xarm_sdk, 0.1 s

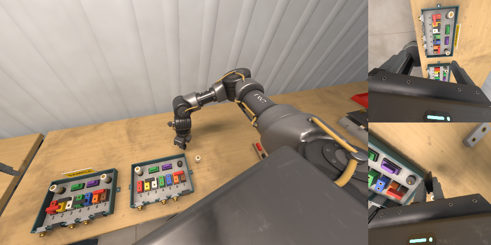R 470 -219 103, 1 0 -100, 58 -81 1, 16. L 430 370 373, 0 0 -100, 84 -54 0, 110. Base. Head -28 49. Camera 119 -38 757, 58 -31 -75, -48 -88 0
right.set_servo_cartesian([469.7, -218.7, 103.4, 179.7, -0.4, 35.6])
right.set_gripper_position(123)
left.set_servo_cartesian([429.7, 369.8, 373.0, -180.0, 0.0, 57.3])
left.set_gripper_position(850)
base.move(0.0, 0.0, 0.0)
head.move(-28.5, 48.8)

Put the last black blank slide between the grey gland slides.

right.set_servo_cartesian([437.2, -167.9, 103.2, 180.2, -0.2, 43.1])
right.set_gripper_position(0)
left.set_servo_cartesian([429.9, 370.2, 372.8, -180.0, 0.0, 57.3])
